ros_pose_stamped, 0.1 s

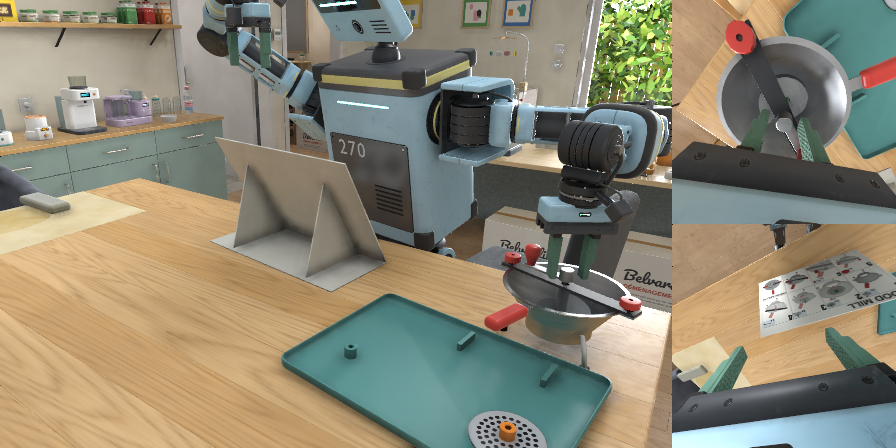R 332 -152 442, 0 0 -100, 0 100 0, 110. L 240 586 135, -1 0 -100, 69 -72 0, 40. Base. Camera 1047 866 498, -65 -67 -35, -72 70 0
right_pose: {position: {x: 0.3324, y: -0.1517, z: 0.4421}, orientation: {x: 0.000, y: 1.000, z: -0.001, w: 0.001}}
right_gripper: {position: 0.1100}
left_pose: {position: {x: 0.2404, y: 0.5859, z: 0.1347}, orientation: {x: 0.927, y: 0.374, z: -0.004, w: 0.001}}
left_gripper: {position: 0.0404}
base: {forward: 0.0000, left: 0.0000, turn_left: 0.000}

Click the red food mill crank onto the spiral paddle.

right_pose: {position: {x: 0.3325, y: -0.1518, z: 0.4419}, orientation: {x: 0.000, y: 1.000, z: -0.001, w: 0.001}}
left_pose: {position: {x: 0.2404, y: 0.5859, z: 0.1367}, orientation: {x: 0.927, y: 0.374, z: -0.005, w: 0.001}}
base: {forward: -0.0001, left: 0.0001, turn_left: 0.000}
